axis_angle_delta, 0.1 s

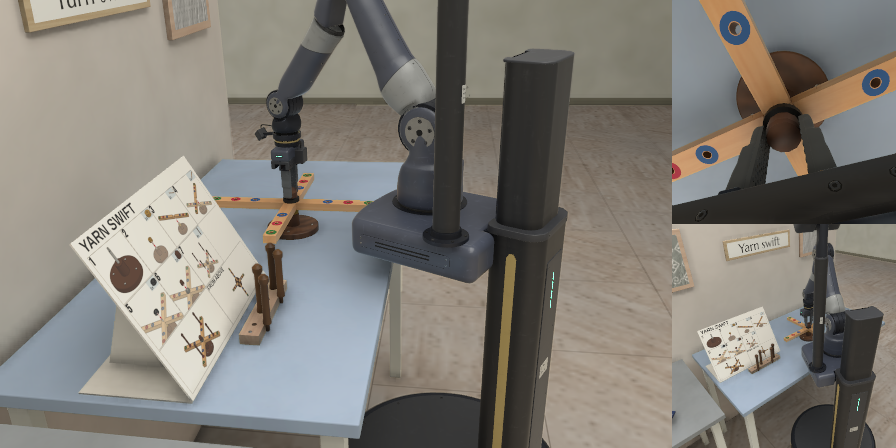R 438 35 107, 0 0 -100, 32 -95 0, 31. Base. Camera -588 1196 670, 56 -73 -39, -80 -59 -4

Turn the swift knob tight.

position: 0.0 0.0 0.1; rotation: -0.03 0.04 -1.00 1.2; gripper: 2.3
base: 0.0 0.0 0.0
